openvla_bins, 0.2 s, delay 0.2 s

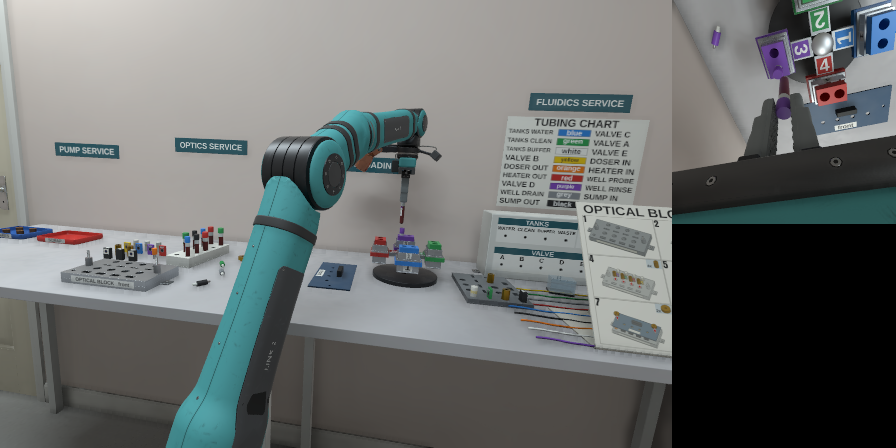R 210 -80 1030, -6 98 17, -16 15 -97, 14. Base. Camera 312, 5 -98 -17

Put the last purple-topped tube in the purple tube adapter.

128 132 128 128 128 128 27 128 128 128
